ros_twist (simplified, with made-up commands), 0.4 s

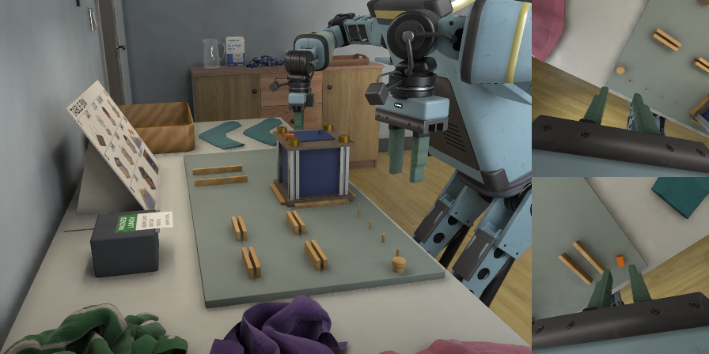R 318 -374 79, 0 0 -100, -41 -91 0, 26. L 346 408 197, 0 0 -100, 26 -96 0, 38. Base. Camera 705 1114 449, -17 -93 -32, -98 19 -2

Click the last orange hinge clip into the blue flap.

right_twist: {linear: {x: 0.000, y: -0.001, z: -0.067}, angular: {x: 0.00, y: 0.01, z: 0.01}}
right_gripper: {position: 0.026}
left_twist: {linear: {x: 0.000, y: 0.000, z: 0.000}, angular: {x: 0.00, y: 0.00, z: 0.00}}
left_gripper: {position: 0.038}
cmd_vel: {linear: {x: 0.000, y: 0.000}, angular: {z: 0.000}}
